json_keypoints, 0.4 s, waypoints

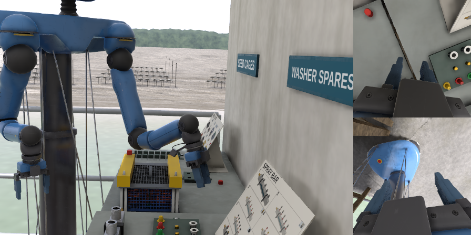R 166 -216 911, 0 0 -100, 0 -100 0, 94. L 603 258 986, 31 11 -94, 33 -94 0, 40. Base. Camera 1552 -685 1459, -75 64 -17, 64 77 4
{"right": {"points": [165.9, -216.6, 1031.2, 165.7, -159.5, 911.2, 165.8, -273.5, 911.1]}, "left": {"points": [566.3, 245.1, 1099.3, 613.1, 230.4, 985.8, 593.5, 286.6, 986.0]}, "base": [0.0, 0.0, 0.000]}

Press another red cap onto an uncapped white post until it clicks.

{"right": {"points": [165.0, -215.6, 1031.6, 165.0, -158.6, 911.6, 165.0, -272.6, 911.6]}, "left": {"points": [566.9, 262.1, 1098.0, 615.3, 248.8, 984.9, 593.7, 304.3, 984.9]}}
